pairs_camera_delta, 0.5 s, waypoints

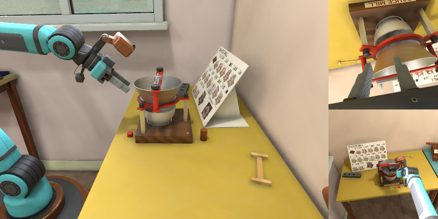R -133 -81 762, 72 55 42, -14 -47 87, 39. Base. Camera 455, -2 -90 -43

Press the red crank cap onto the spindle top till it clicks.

position x=-6 y=+130 z=+56 rotation rx=-2.9 ry=-2.5 rz=-5.8 | base forward=+0 left=+0 turn_left=+0.0
